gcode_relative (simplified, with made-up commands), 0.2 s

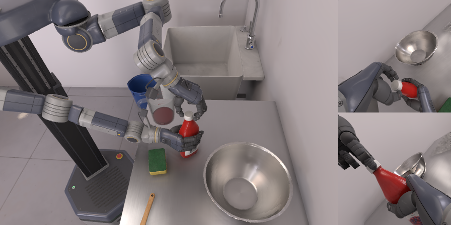R 545 371 116, 24 96 -11, 96 -23 14, 20, tips 17 26 124, 20 68 124, 3 53 128, -13 58 120, -27 65 109. L 537 339 223, -2 -1 -100, -77 -63 2, 30, tips 15 -24 124, 24 -69 125, 7 -69 125, -10 -40 66, -21 -39 60. Camera 906 17 793, -55 37 -75, 62 78 -8

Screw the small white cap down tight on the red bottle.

T1 G91 G1 X0.0 Y0.0 Z0.0 A0.0 B0.0 C0.0 S5.0
T2 G91 G1 X0.0 Y0.0 Z0.0 A0.0 B0.0 C0.0 S22.0
T2 M100 (thumb) 0.3 -2.3 0.0
T2 M100 (index) 0.0 2.8 0.0
T2 M100 (middle) 0.0 2.8 0.0
